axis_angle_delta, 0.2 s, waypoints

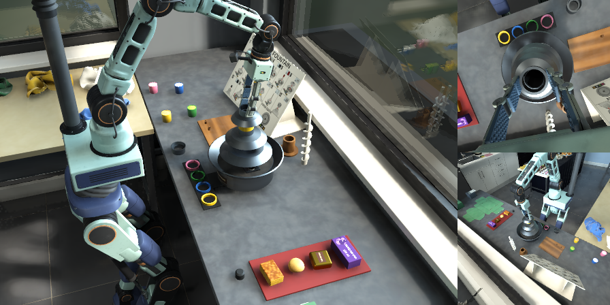R 480 -34 1058, -21 1 -98, 7 100 0, 52. Base. Camera -76 -1336 1971, 28 74 -62, 94 -35 0

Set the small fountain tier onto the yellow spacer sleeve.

position: -0.1 0.0 -1.3; gripper: 4.3
base: 0.0 0.0 0.0
